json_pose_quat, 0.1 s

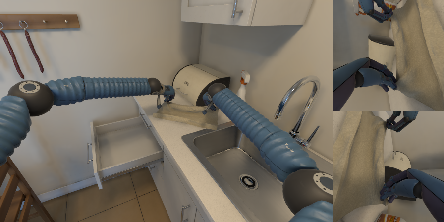R 1115 -133 982, 48 -34 -81, 68 73 10, 0, tips 14 37 144, 23 46 142, 6 49 143, -11 42 138. L 1111 166 984, 53 34 -78, -69 71 -16, 0, tips 14 -36 143, 23 -50 143, 6 -49 143, -10 -43 137. Camera 241 -167 1457, 80 31 -51, 36 -93 0
{"right": {"position": [1.115, -0.133, 0.982], "rotation": [0.302, 0.362, 0.879, -0.068], "gripper": 0.000, "thumb": [0.014, 0.037, 0.144], "index": [0.023, 0.046, 0.142], "middle": [0.006, 0.049, 0.143], "ring": [-0.011, 0.042, 0.138]}, "left": {"position": [1.111, 0.166, 0.984], "rotation": [0.330, -0.377, 0.864, 0.052], "gripper": 0.000, "thumb": [0.014, -0.036, 0.143], "index": [0.023, -0.050, 0.143], "middle": [0.006, -0.049, 0.143], "ring": [-0.010, -0.043, 0.137]}}

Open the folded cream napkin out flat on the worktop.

{"right": {"position": [1.122, -0.134, 0.971], "rotation": [0.310, 0.362, 0.877, -0.068], "thumb": [0.015, 0.043, 0.143], "index": [0.022, 0.044, 0.141], "middle": [0.005, 0.045, 0.141]}, "left": {"position": [1.119, 0.166, 0.973], "rotation": [0.339, -0.378, 0.860, 0.052], "thumb": [0.015, -0.043, 0.142], "index": [0.022, -0.046, 0.141], "middle": [0.006, -0.045, 0.142]}}
